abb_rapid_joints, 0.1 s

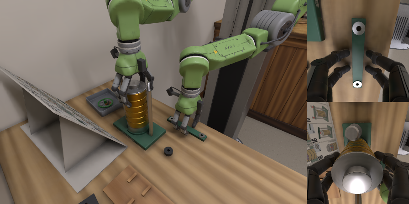R joints -19 22 44 32 138 121 -28, 590 -19 160, 0 0 -100, -100 -10 0, 68, tips 19 -43 147, 18 40 146, -18 39 146, -18 -42 146. L joints -15 -15 52 49 33 -105 53, 459 101 16, -1 0 -100, -100 -10 1, 31, tips 19 23 147, 18 -24 147, -18 -24 147, -18 24 147. Torso joints 831. Camera 830 355 464, -51 -61 -60, -75 66 -3
T_ROB_R: MoveAbsJ [-19.4,21.9,44.1,32.1,138.2,121.2,-27.9], vmax, fine, tool0;
T_ROB_R: g_MoveTo 67.7;
T_ROB_R: Set_thumb [19.0,-43.2,146.6];
T_ROB_R: Set_index [18.4,40.4,146.4];
T_ROB_R: Set_middle [-18.4,39.5,146.4];
T_ROB_R: Set_ring [-18.4,-42.2,146.5];
T_ROB_L: MoveAbsJ [-14.5,-15.0,52.2,49.5,33.1,-105.1,53.3], vmax, fine, tool0;
T_ROB_L: g_MoveTo 31.2;
T_ROB_L: Set_thumb [18.7,23.2,146.9];
T_ROB_L: Set_index [18.4,-24.0,146.6];
T_ROB_L: Set_middle [-18.4,-23.8,146.7];
T_ROB_L: Set_ring [-18.4,24.0,146.5];
Set_torso [831.0];

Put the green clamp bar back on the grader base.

T_ROB_R: MoveAbsJ [-19.4,22.0,43.9,32.1,138.4,121.0,-27.8], vmax, fine, tool0;
T_ROB_R: g_MoveTo 68.4;
T_ROB_R: Set_thumb [19.0,-44.2,146.6];
T_ROB_R: Set_index [18.4,41.6,146.4];
T_ROB_R: Set_middle [-18.4,40.6,146.5];
T_ROB_R: Set_ring [-18.4,-43.2,146.5];
T_ROB_L: MoveAbsJ [-14.5,-14.8,51.8,49.4,32.8,-104.6,53.0], vmax, fine, tool0;
T_ROB_L: g_MoveTo 23.7;
T_ROB_L: Set_thumb [18.7,18.8,145.9];
T_ROB_L: Set_index [18.4,-18.8,145.6];
T_ROB_L: Set_middle [-18.4,-18.5,145.7];
T_ROB_L: Set_ring [-18.4,18.8,145.5];
